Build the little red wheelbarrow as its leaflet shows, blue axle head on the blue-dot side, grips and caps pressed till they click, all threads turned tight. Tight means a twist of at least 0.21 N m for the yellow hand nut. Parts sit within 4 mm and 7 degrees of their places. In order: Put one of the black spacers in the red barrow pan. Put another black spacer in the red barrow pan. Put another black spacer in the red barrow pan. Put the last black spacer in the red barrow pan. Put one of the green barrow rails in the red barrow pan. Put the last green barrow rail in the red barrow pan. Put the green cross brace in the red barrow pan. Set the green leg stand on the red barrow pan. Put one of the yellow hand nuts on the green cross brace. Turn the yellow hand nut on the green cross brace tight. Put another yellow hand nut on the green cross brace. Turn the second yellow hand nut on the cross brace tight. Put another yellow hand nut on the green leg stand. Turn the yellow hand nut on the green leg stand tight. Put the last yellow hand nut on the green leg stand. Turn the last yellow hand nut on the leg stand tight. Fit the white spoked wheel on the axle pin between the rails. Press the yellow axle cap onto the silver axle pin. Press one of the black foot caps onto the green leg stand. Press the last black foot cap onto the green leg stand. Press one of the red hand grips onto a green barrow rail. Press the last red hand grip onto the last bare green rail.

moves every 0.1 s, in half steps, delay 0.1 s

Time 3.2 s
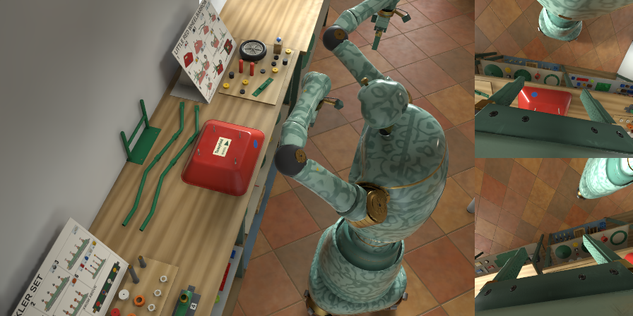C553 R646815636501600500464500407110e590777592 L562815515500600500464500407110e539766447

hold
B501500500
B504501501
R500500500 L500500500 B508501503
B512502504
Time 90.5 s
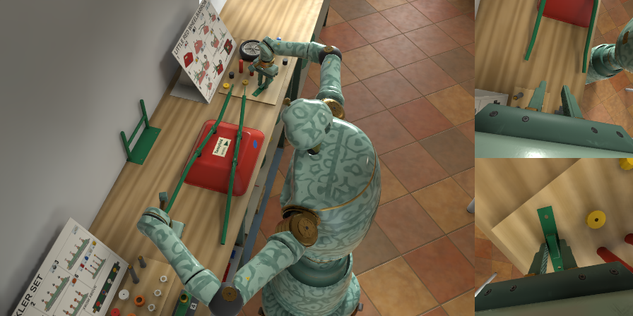C553 R531886642494600495421499562015e593813607 L450838430513591540596499471031e494797357

hold
R500492500
R499458498
R501420498
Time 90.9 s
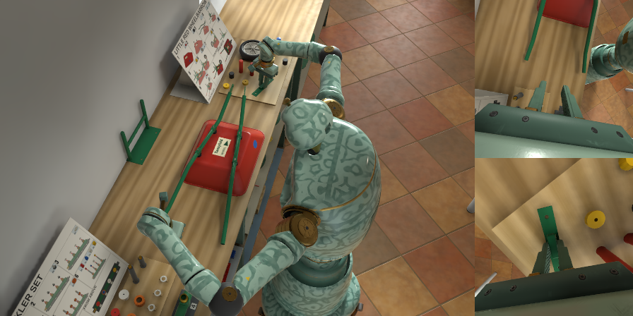C553 R531883642494600495421499562015e594813607 L450838430513591540596499471031e493797357

R502392499500502500500
R500378500500506500500
R500374500499510498500
R498374499499514498500
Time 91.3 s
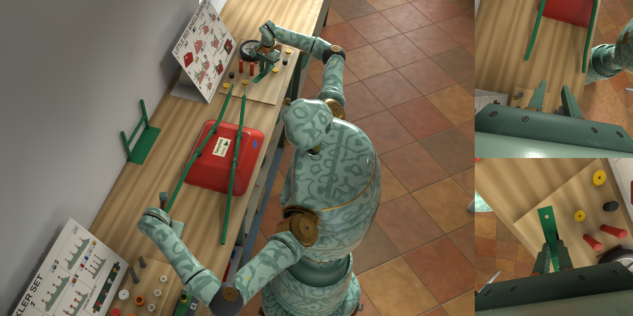C553 R531858642493600495424498565015e596811606 L450838430513591540596499471031e493797357

R489374493499518498500
R475382486499524498500
R446404472499530498500
R418432455501532498500
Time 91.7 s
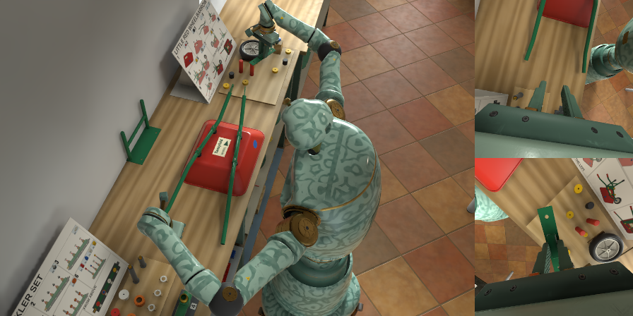C553 R525834639493600495437499578015e588804607 L450838430513591540596500471031e493797357

R402464443501532498500
R395486435500532500500e431470493
R403496425501534502500
R410498416501536502500
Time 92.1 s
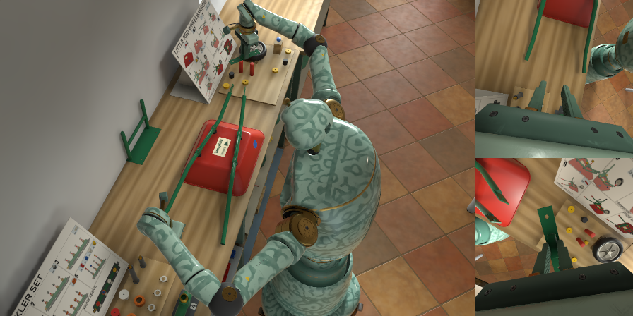C553 R504830625494600498458499591015e573797606 L450838430513591540596499471031e494797357

R424498406501536502500
R434498396499536502500
R446498389499536502500
R459498383501536502500
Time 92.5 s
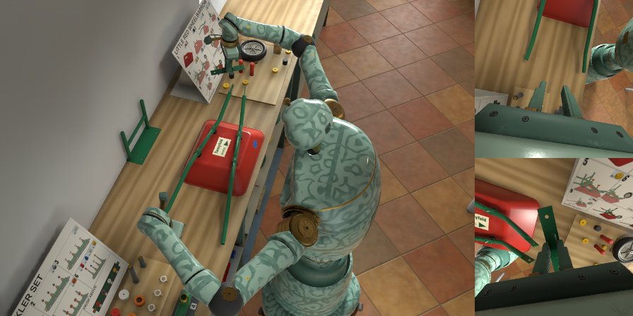C553 R489829604492600500484499599015e562796604 L450838430513591540596499471031e493797357

R474498378501536502500
R487498377499536502500
R503500376499534502500
R516502378498532501500
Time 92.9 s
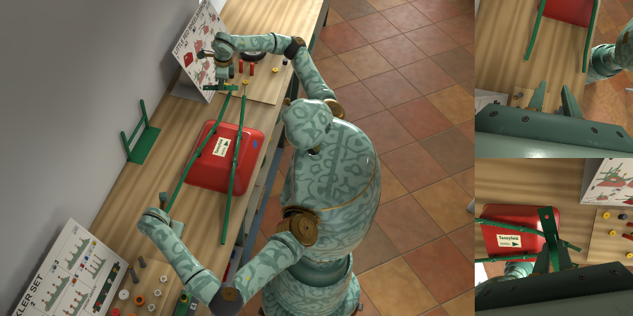C553 R485830577491600502510499600015e554797601 L450838430513591540596499471031e493797357

R525516380498530501500
R526536390498528501500
R520568425498518501500
R513592459498510501500
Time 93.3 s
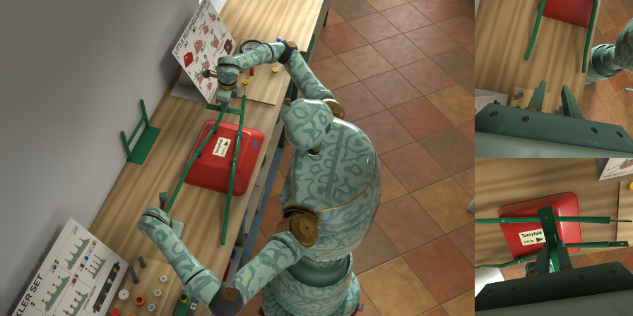C553 R489838555491599504529499596015e547802599 L450838430513591540596499471031e493797357

R508592483
R503572497
R502538499
R502512499
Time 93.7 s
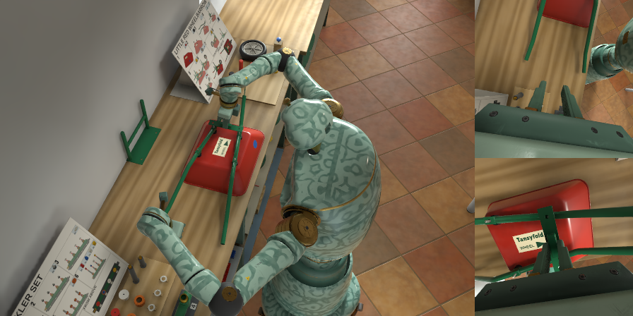C553 R489853553491600503531500595015e547811600 L450838430513591540596499471031e494797357

hold
hold
R502508501
R502518501501500502500
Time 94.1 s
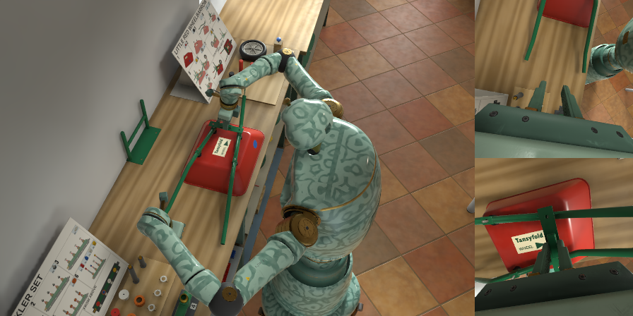C553 R490854553490599503530500595015e547811600 L450838430513591540596499471031e494797357

R502518499
R502514499
hold
hold
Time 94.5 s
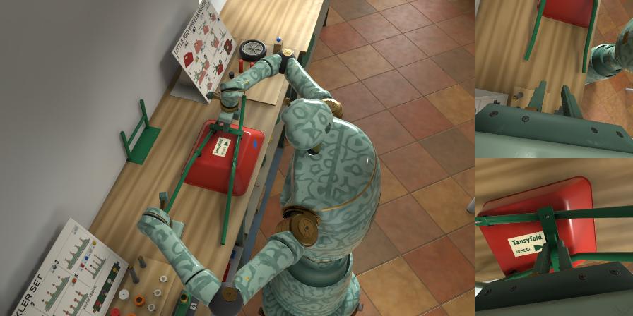C553 R490858553490599503530500595015e548813600 L450838430513591540596499471031e494797357

hold
R502504499
R502508499
R502506499
R500502500500500500515
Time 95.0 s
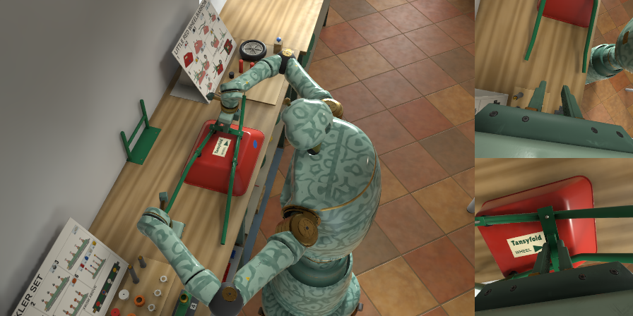C553 R490859553490599503530500595015e548814600 L450838430513591540596499471031e494797357

hold
R502500499
hold
R502494499
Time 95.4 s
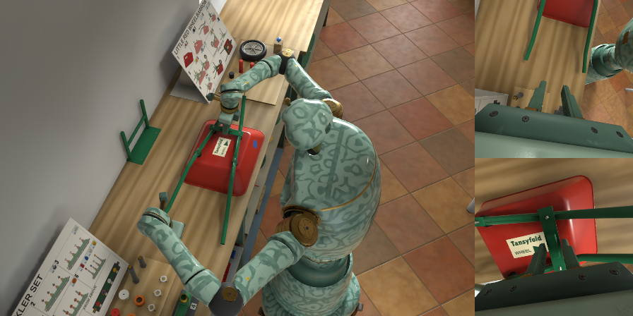C553 R490859553490599503530500595030e548814600 L450838430513591540596499471031e494797357

R500464500
R501430502500498500500
R501406512500490506500
R502398527498476515500
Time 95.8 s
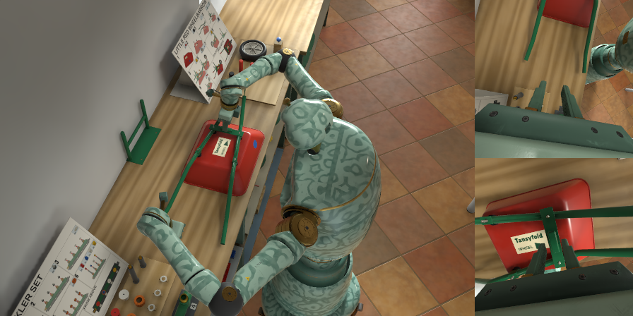C553 R490849554489599503529500596030e549807601 L450838430513591540596499471031e494797357

R500404550498458528500
R501414566499444538500
R501428566503444539500
R501442554504454534500
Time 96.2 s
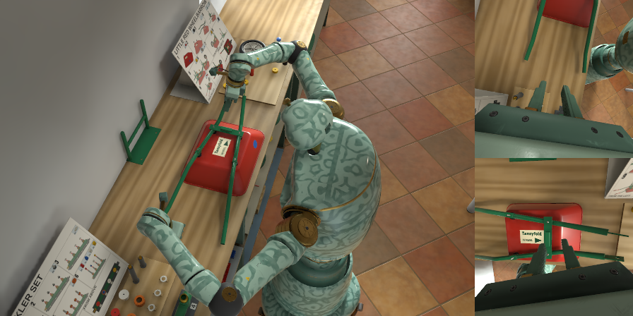C553 R490829565468595495496504600030e566804606 L450838430513591540596499471031e494797357

R501466531504472520500
R501488512502490508500
hold
hold
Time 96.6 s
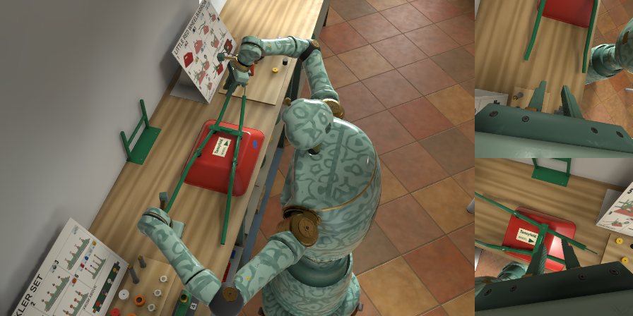C553 R490823571457590491479499598030e571805607 L450838430513591540596499471031e494797357

hold
hold
R501502498
hold
hold
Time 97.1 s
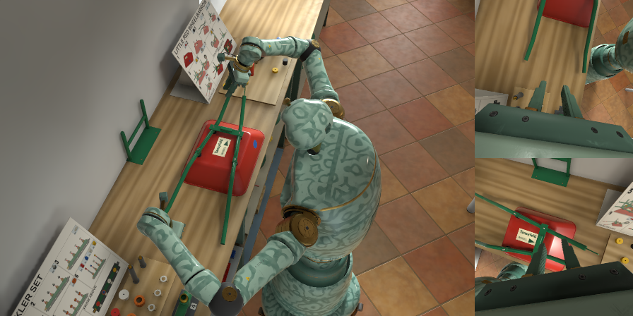C553 R490824571457590491479499598030e571805607 L450838430513591540596499471031e494797357

hold
B500503500
B500511500
B500523500
B500534500
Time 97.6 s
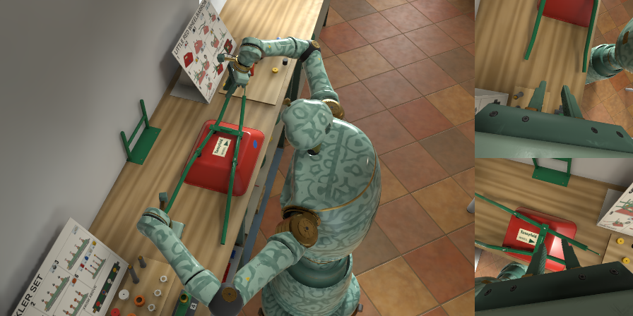C553 R490824568457590491479500598030e570805602 L449838428513591540596499471031e492797353

B499543500
B499549501
B499553501
B499554500
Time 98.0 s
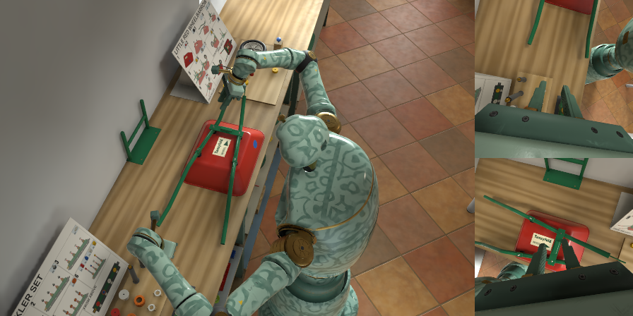C553 R484823549457590491479499598030e564805583 L444838409513591540596500471031e487797333

B499553500
B500546500
B500538500
B500528500
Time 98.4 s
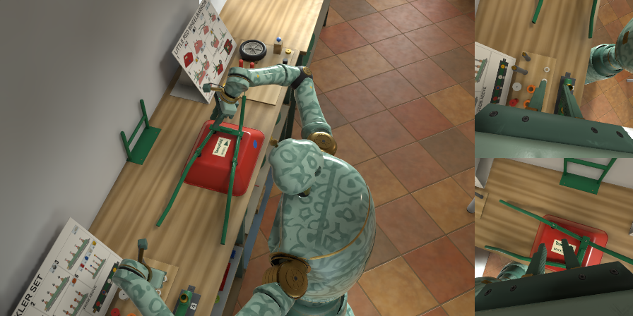C553 R478823528457590492479499598030e558805564 L438838388513591540596500471031e481797314

B500517500
hold
hold
hold
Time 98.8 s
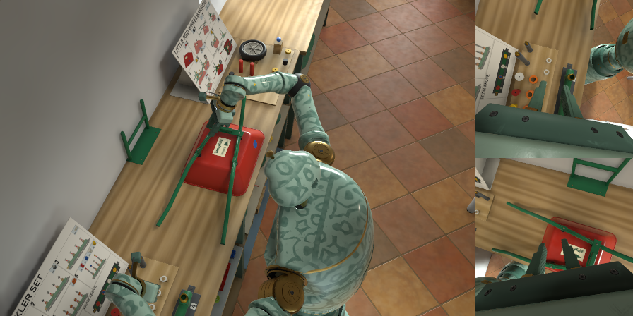C553 R476823523457590492479499598030e557805559 L436838382513591540596499471031e480797310

hold
hold
R467518516488532510494
R433538534476566518500
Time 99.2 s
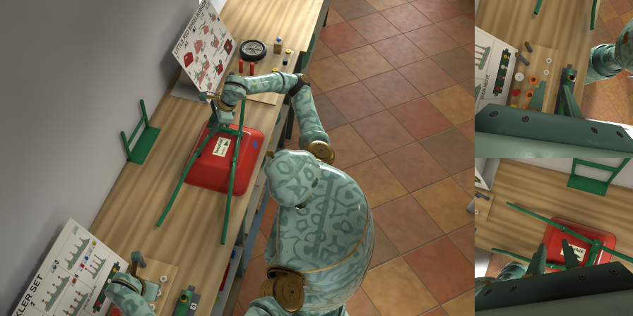C553 R475824523456590492482500598030e557806559 L436838382513591540596499471031e480797310

R414548546467582522500
R406550549460590528500
R406550549455590532500
R404552549452588535500
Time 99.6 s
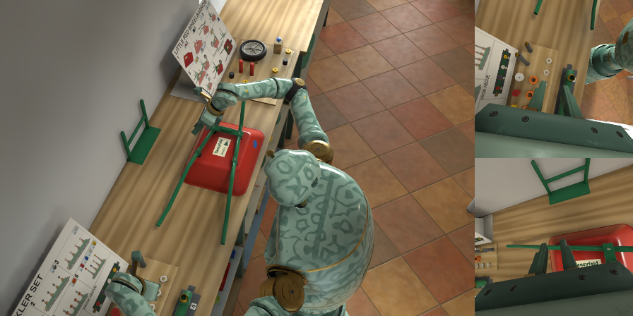C553 R457834533439579501538528588024e553814559 L436838383513591540596500471031e480797310

R405552551449584538500
R407550551448580543500
R405550551443576546500
R405552551443570546500e454572470
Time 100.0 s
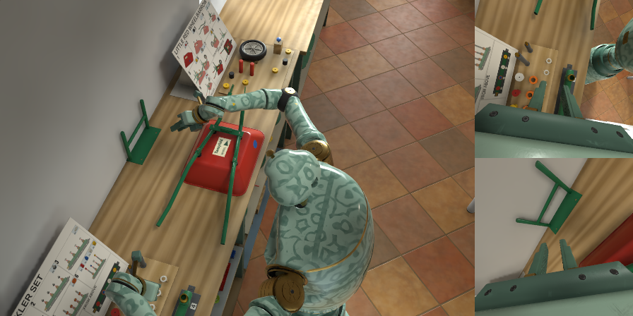C553 R436845544424563515564568536024e545827556 L436838383513591540596500471031e480797310

R400556550449558540500e440570459
R397556547462544532500e428566448
R403556539479526521500e425550445
R415550529493510511500e428526446
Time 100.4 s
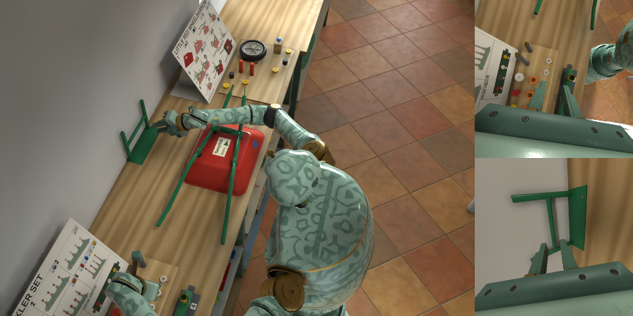C553 R415858555417549526548587488024e530840546 L436838383513591540596500471031e480797310

R439536520
R462522511
R481510506
hold
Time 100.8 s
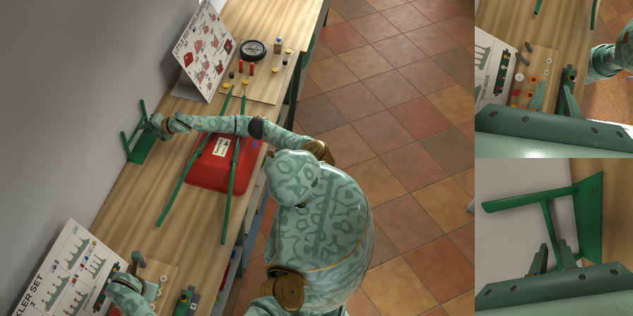C553 R403865559416548527545588485024e521841539 L436838383513591540596500471031e480797310

hold
hold
hold
hold
R487506506500502500500
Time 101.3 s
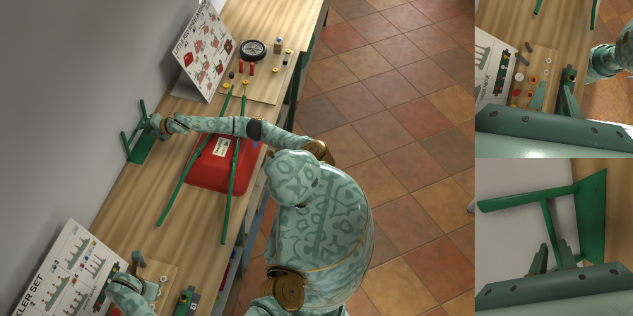C553 R402865559416547527545588486024e521841539 L436838383513591540596499471031e480797310

R474512512
R472514510
R478512509
R488506503
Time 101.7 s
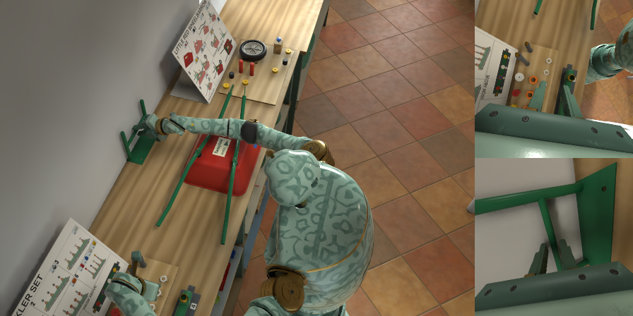C553 R397868561417548528545588485024e515840533 L436838383513591540596499471031e480797310

R498500501500500500476
hold
hold
hold
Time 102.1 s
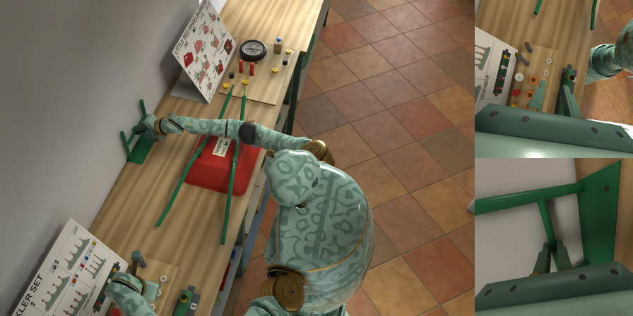C553 R397868561417548528545588485014e514840533 L436838383513591540596499471031e480797310

R502494499
R507462496
R515424494
R525392493
R530382489501498502500
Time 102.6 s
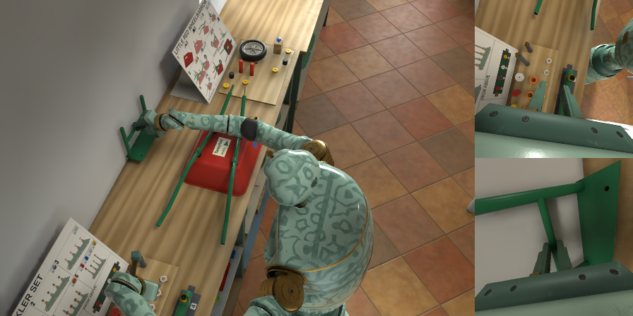C553 R399855560417548528546588485014e517836538 L436838383513591540596499471031e480797310

R540382480501490498500
R552394470501478496500e543448548
R574418455502460491500
R593446441500446487500
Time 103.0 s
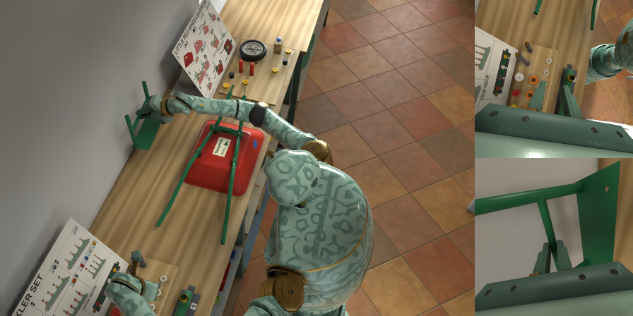C553 R411835554416552515551586493014e527826548 L436838383513591540596499471031e480797310

R605466431500436487500
R608476426500430487500
R611480423500428492500
R611478425497428497500
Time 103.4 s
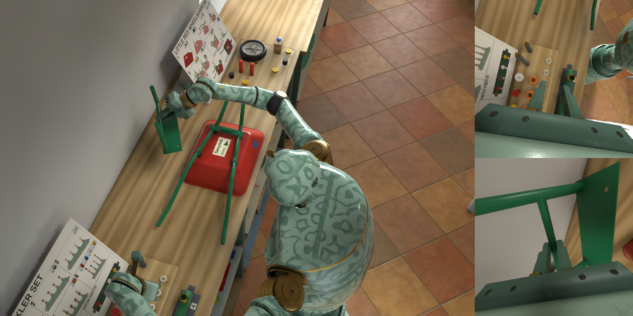C553 R433830538423559475556581520014e543823556 L436838383513591540596499471031e480797310

R614478427494430500500
R616476426492428502500
R618478427491428505500
R617480430490430507500
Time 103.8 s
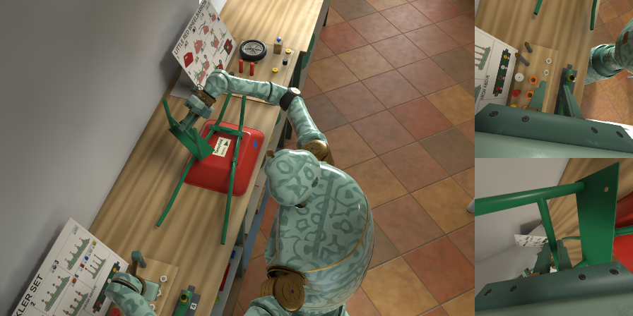C553 R457827523446557438538582542014e554822559 L436838383513591540596499471031e480797310

R612494434488436510500
R600512443486442510500
R565534464492462507500
R525546486
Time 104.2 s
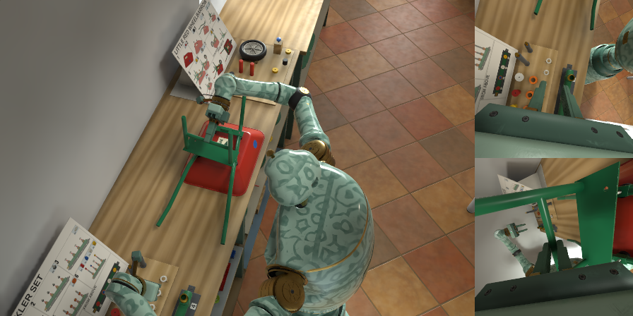C553 R476830511471549418515587547014e561824559 L436838383513591540596499471031e480797310

R506534498
hold
hold
hold
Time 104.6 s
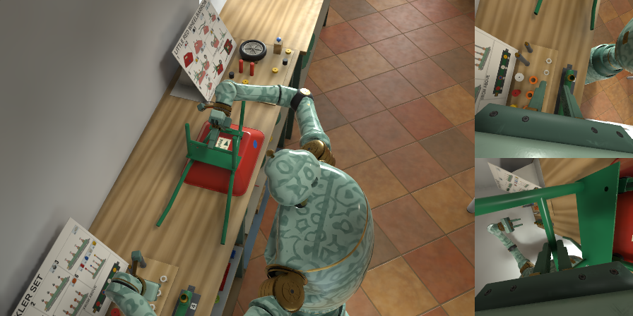C553 R477835511472549418515587547014e562825559 L436838383513591540596499471031e480797310

R501498498498500501500
hold
R502508499501496498500
R502516501505494496500
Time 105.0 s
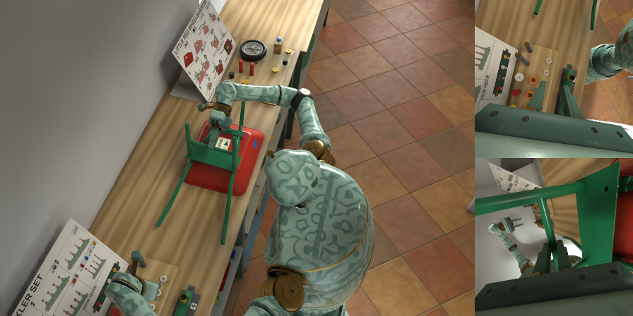C553 R477835511473549417515587547014e562825559 L436838383513591540596499471031e480797310

R502516501505496496500
R502512501502498499500
R502506499
hold
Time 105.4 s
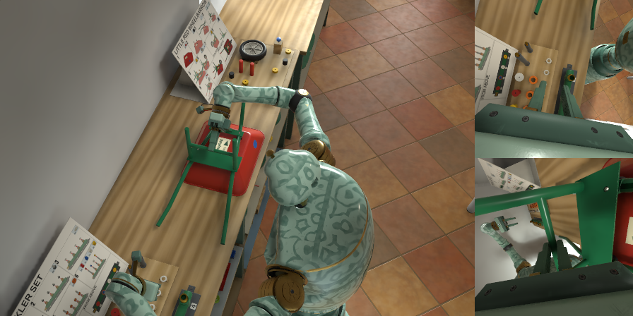C553 R477839511476551418515586549014e561826559 L436838383513591540596499471031e480797310

hold
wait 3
R504496499
hold
hold
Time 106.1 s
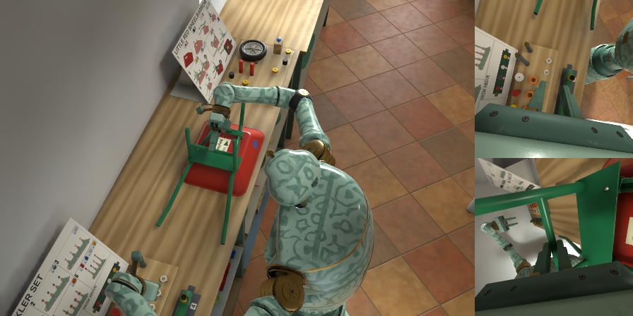C553 R477838511476551418515586549014e561826559 L436838383513591540596499471031e480797310

hold
R500502500
R500508500
hold
R502502499500500500517
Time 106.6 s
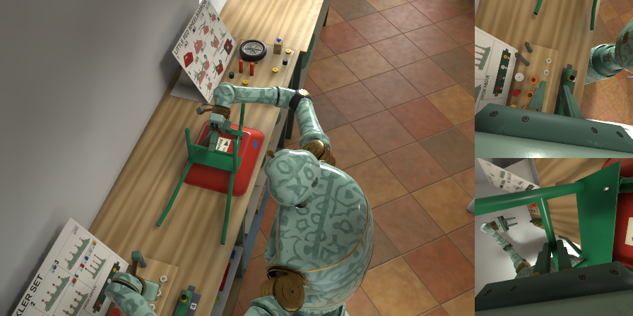C553 R477840511476551418515586549014e561826559 L436838383513591540596499471031e480797310

hold
hold
hold
R504496505
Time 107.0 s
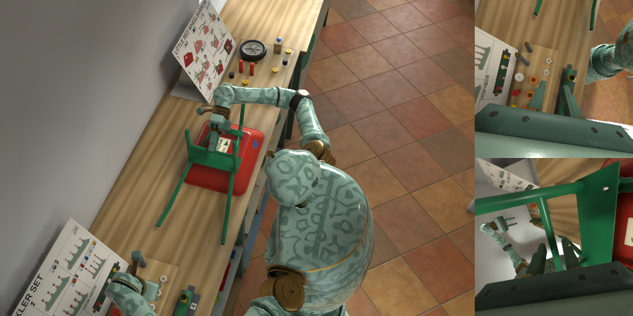C553 R477840511476551418515586549031e561826559 L436838383513591540596499471031e480797310

R511482530
R519464559
R526452580
R529446590
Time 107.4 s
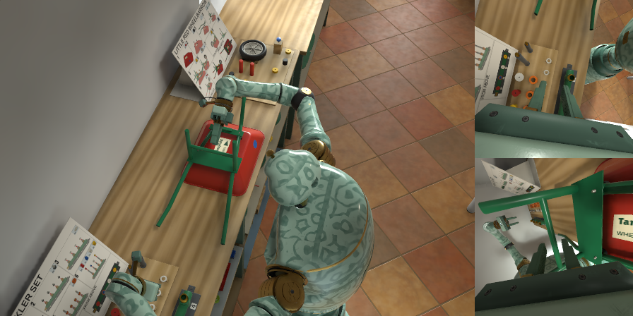C553 R481834522475551418515586549031e564822560 L436838383513591540596499471031e480797310

R530442593503498503500
R529444590509494508500
R518456559525486522500
R502470522544476537500
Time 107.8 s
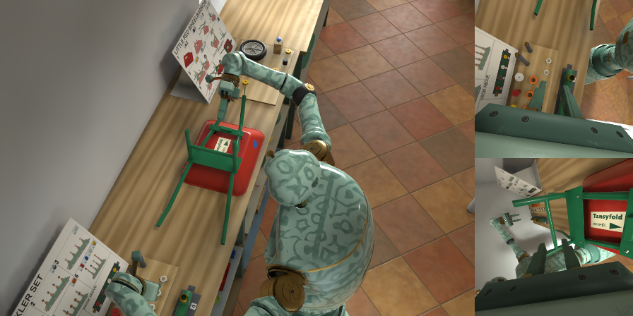C553 R486823540475556421506582557031e564817560 L436838383513591540596499471031e480797310

R489488483559466545500
R480502454564460546500
R477510442566454545500
R477508442566452541500
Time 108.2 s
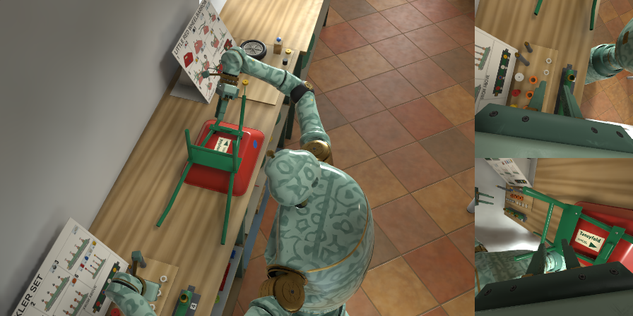C553 R482822532472579445463544582031e561815560 L436838383513591540596499471031e480797310

R477506444565450535500
R479504450559452529500
R487502470536470516500
hold
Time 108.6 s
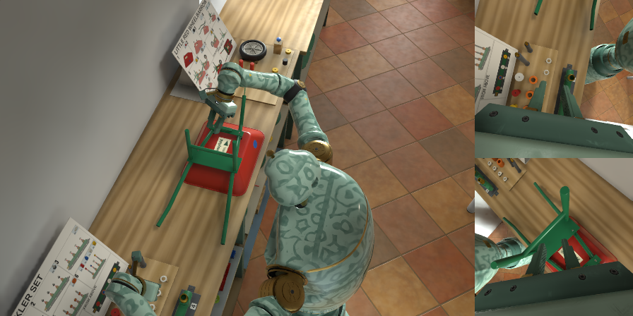C553 R478823522468590471433500574031e553812559 L436838382513591540596499471031e480797310

hold
hold
R499498498500500500500 L502498499
R501486498e504482499 L502486499e498510499
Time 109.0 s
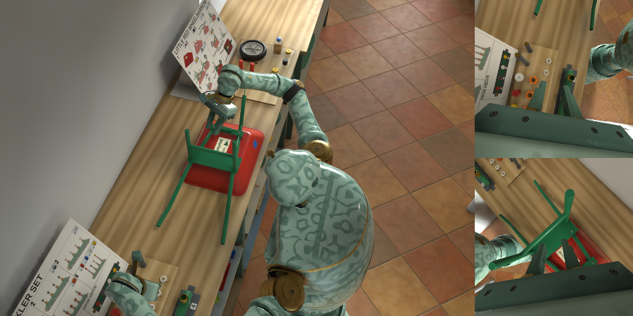C553 R478823523468590471433499574031e553812559 L436838383513591540596499471031e480797310

R504468499e510464497 L502468499e496508499
R506456500e509454495 L504456499501500502500e497498503
R504456499e505458494 L504456499e496494507
R500464500e502460493 L501464502e496492507
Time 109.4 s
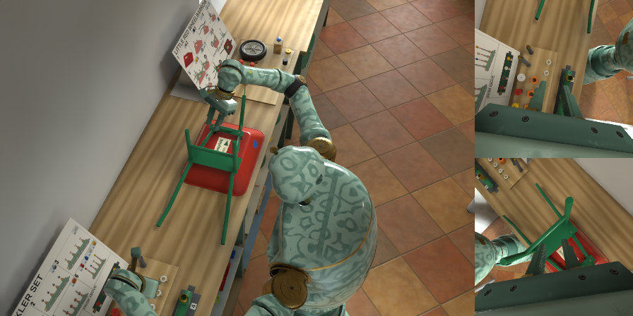C553 R478815522467590471433499574031e554804558 L436829382512591540596501471031e479797311

R496480501e503470495 L499480502499500498500e496496507
R498494501 L498494501e495506506
hold
L500500500
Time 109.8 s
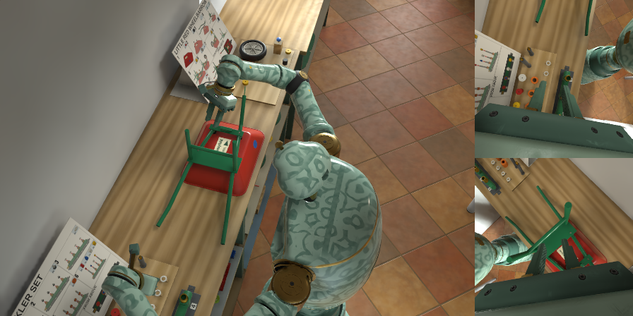C553 R478813523468590471433500574031e555800558 L436827383513591540596499471031e478797312

hold
hold
B500499500
B500493500
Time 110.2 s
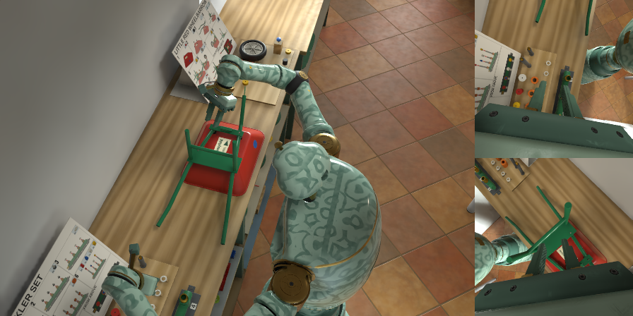C553 R478812523468590471433499574031e555800558 L436827383513591540596500471031e478797312

B500485500
B500477500
B500469499
B500461499
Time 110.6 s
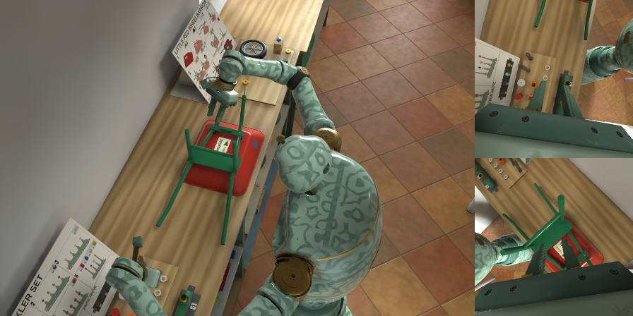C553 R481812532468590472433499574031e558800567 L439827392513591540596500471031e481797321

B500455499
B500449500
B500444500
B500442499
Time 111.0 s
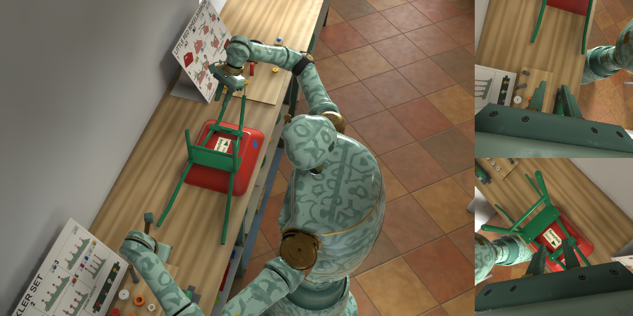C553 R487812552468590472433499574031e564800587 L445827412513591540596500471031e487797341

B500440499
B500439499
B500439499
B500441499
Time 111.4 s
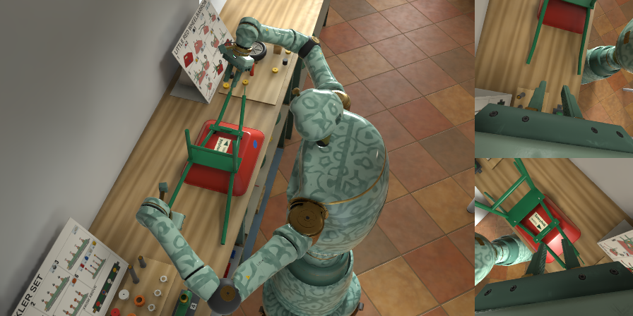C553 R495812578468590472433499574031e572800612 L453827438513591540596500470031e494797367

B500444499
B500448499
B501454500
B501460500
